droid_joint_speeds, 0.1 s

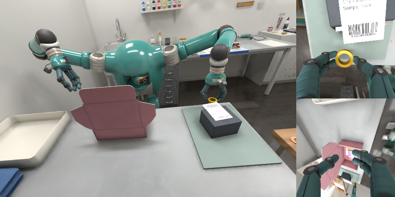R joints 114 118 -49 131 -59 74 47, 410 -266 1025, 40 32 -86, -91 2 -41, 32, tips 0 -25 145, 12 24 146, -12 24 146. L joints 108 117 -72 127 -76 81 -57, 398 394 873, 8 0 -100, -4 -100 -1, 36, tips 0 25 145, 12 -27 147, -12 -29 146. Torso joints 332. Base. Camera 953 83 1293, -83 -2 -56, 3 99 -9

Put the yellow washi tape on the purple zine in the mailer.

[0.00, -0.02, 0.00, -0.01, -0.01, 0.01, 0.01, 0.74, 0.000, 0.000, 0.000, 0.000, 0.000, 0.000, 0.000, 0.000, 0.000, 0.16, -0.34, 0.38, 0.00, 0.13, 0.39, 0.44, 0.83, 0.000, 0.000, 0.000, 0.000, 0.000, 0.000, 0.000, 0.000, 0.000, 0.000, 0.000, 0.000, 0.00]
